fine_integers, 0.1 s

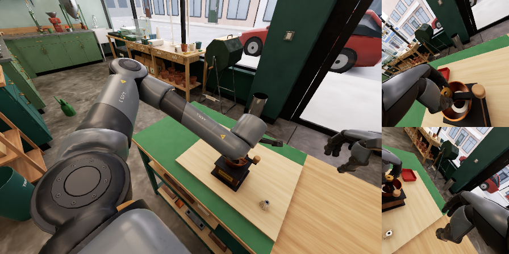R 567 -99 1136, 0 -1 -100, 90 44 0, 41, tips 17 18 123, 26 75 125, 6 76 125, -13 40 67. L 528 158 1020, 1 -2 -100, -87 -50 0, 20, tips 16 -27 123, 25 -65 124, 6 -64 124, -14 -42 57. Camera 113 55 1469, 57 50 -66, 66 -75 0
56689,-9936,113625,16547,26622,-118,4100,1693,1808,12345,2614,7549,12457,560,7568,12457,-1309,4024,6725,52823,15767,101979,27110,-15694,226,2039,1606,-2740,12321,2513,-6465,12396,560,-6394,12358,-1351,-4244,5687

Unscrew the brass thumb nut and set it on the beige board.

56769,-9925,113655,16548,26630,-113,4138,1706,1768,12331,2595,7538,12445,560,7588,12462,-1308,4096,6677,53021,15916,101966,30128,-8817,123,573,2097,-5790,11170,2416,-5143,11948,560,-5016,11783,-1338,-4261,5639
